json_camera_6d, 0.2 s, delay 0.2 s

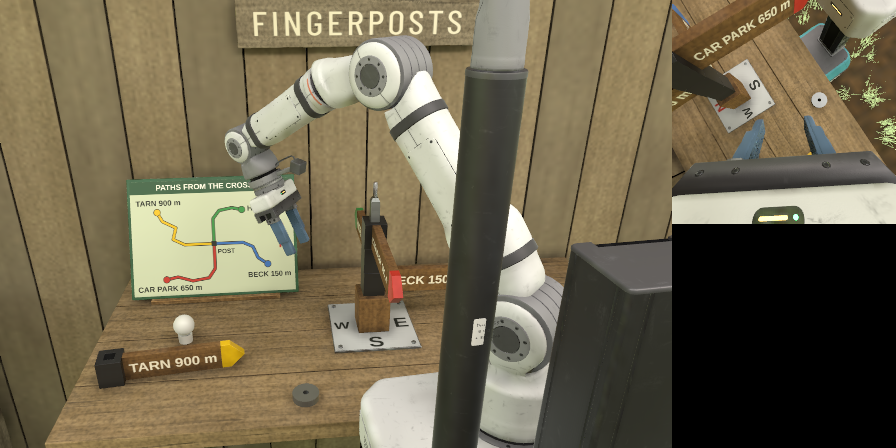R -81 38 1091, 41 89 21, -38 37 -85, 52. Base. Camera 752, 0 -92 -40
{"arm": {"position": [-0.081, 0.038, 1.091], "rotation": [0.832, -0.268, -0.486, -0.375, 0.373, -0.849], "gripper": 0.052}, "base": [0.000, 0.000, 0.000]}

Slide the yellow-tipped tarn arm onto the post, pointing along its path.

{"arm": {"position": [-0.157, 0.081, 1.088], "rotation": [0.499, -0.097, -0.861, -0.831, 0.228, -0.507], "gripper": 0.052}, "base": [0.000, 0.000, 0.000]}
